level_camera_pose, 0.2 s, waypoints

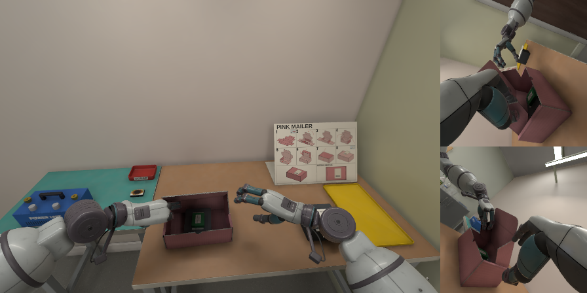R 96 529 451, -59 65 47, -64 -74 21, 77, tips 22 9 153, 30 107 155, 6 107 155. L -174 555 453, 18 73 66, -96 29 -6, 3, tips 20 -39 152, 30 -58 153, 6 -68 152. Base. Head 9 32. Camera 687, 0 53 85, 100 0 0
R524632363441565547436426521077t500500500i500500500m500500500 L457639363518573566404529494003t500500500i500500500m500500500 B500500500 E500500

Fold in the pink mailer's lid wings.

R526633366435565540444424532078i500499500 L457639363518573566404528495000t508486496i499509496m500499500
